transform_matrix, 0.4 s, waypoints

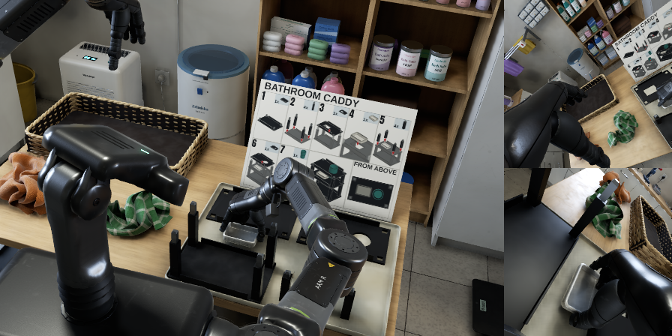R 599 -68 28, 0 0 -100, 7 100 0, 55, tips 15 1 124, 15 99 126, 7 43 74, -10 40 66, -21 40 59. L 489 154 524, 0 0 -100, -100 0 0, 96, tips 15 12 123, 21 -106 124, 4 -106 125, -13 -107 122, -28 -104 102. Base. Camera -421 -273 996, 79 15 -59, 23 -97 6
right matrix: -0.998 0.070 0.003 0.599 0.070 0.998 0.003 -0.068 -0.002 0.003 -1.000 0.028; gripper: 0.055; thumb: 0.015 0.001 0.124; index: 0.015 0.099 0.126; middle: 0.007 0.043 0.074; ring: -0.010 0.040 0.066; little: -0.021 0.040 0.059
left matrix: 0.001 -1.000 0.002 0.489 -1.000 -0.001 -0.002 0.154 0.002 -0.002 -1.000 0.524; gripper: 0.096; thumb: 0.015 0.012 0.123; index: 0.021 -0.106 0.124; middle: 0.004 -0.106 0.125; ring: -0.013 -0.107 0.122; little: -0.028 -0.104 0.102
base: 0.000 0.000 0.000

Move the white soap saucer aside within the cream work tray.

right gripper: 0.037; thumb: 0.016 0.018 0.126; index: 0.016 0.082 0.129; middle: 0.007 0.043 0.069; ring: -0.010 0.040 0.061; little: -0.020 0.040 0.056
left matrix: 0.001 -1.000 0.003 0.489 -1.000 -0.002 -0.003 0.154 0.003 -0.003 -1.000 0.524
